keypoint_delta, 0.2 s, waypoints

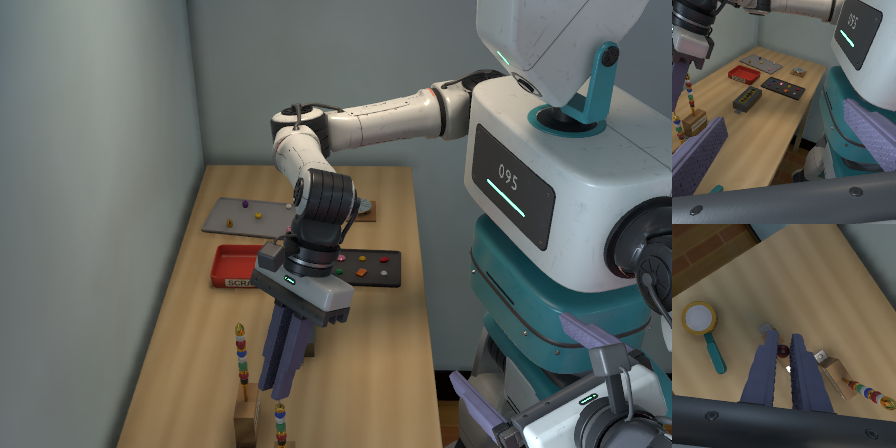R -82 742 744, -26 93 -28, -73 0 69, 14. L 193 600 644, -27 32 91, 89 -29 36, 128. Base. Camera 1780, 0 55 83, 100 1 0

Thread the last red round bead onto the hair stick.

R500506499497500505503500499 L500500500 B500500500
